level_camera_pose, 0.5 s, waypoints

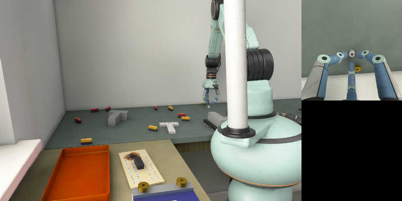R 364 345 1280, 0 100 0, -91 0 42, 26, tips 0 -21 146, 18 10 146, -18 10 147. Base. Camera 381, 0 25 97, 100 0 0
R591586570500600500409500542026t500500500i500500500m500500500 B500500500

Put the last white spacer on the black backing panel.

R591592570500600500409500542025
